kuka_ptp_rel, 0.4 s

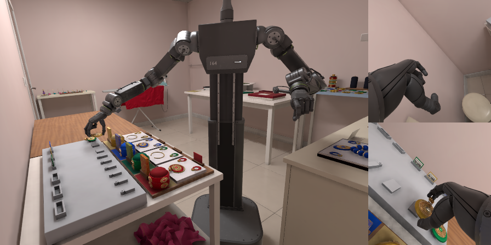R joints -41 44 35 85 46 -29 15, 283 -658 60, 12 -9 -99, 78 -60 15, 57, tips 12 5 104, 20 75 105, 5 76 106, -8 34 53, -18 33 49. L joints -11 43 -10 131 13 -51 31, 454 230 183, 37 -6 -93, -91 16 -37, 32, tips 13 -9 91, 13 -70 92, 6 -37 62, -8 -34 55, -18 -33 49. Torso joints 872. Base. Camera 1180 -4 378, -94 -20 -27, -19 98 -5

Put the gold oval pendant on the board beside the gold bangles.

R: PTP_REL {A1 -10.05, A2 -12.78, A3 10.68, A4 16.97, A5 -0.50, A6 -8.97, A7 -1.58}
R: GRIP(42.5)
L: PTP_REL {A1 0.09, A2 -0.03, A3 -0.07, A4 -0.08, A5 0.00, A6 -0.01, A7 -0.02}
L: GRIP(31.3)
